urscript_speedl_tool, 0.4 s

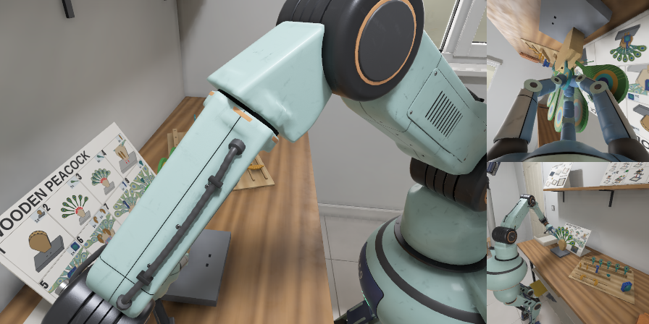R -138 418 374, -3 57 82, -99 -10 3, 0, tips 0 -10 146, 5 4 146, -4 5 146. Base. Camera 595, 1 52 85, 100 -2 0

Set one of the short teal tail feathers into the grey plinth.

speedl(in_tool([0.000, 0.011, 0.018, -0.41, 0.00, 0.00]), a=5)
rq_move(192)
set_thumb([0.000, -0.002, 0.003])
set_index([0.000, 0.000, 0.000])
set_middle([0.000, 0.000, 0.000])
set_base([0.000, 0.000, 0.000])
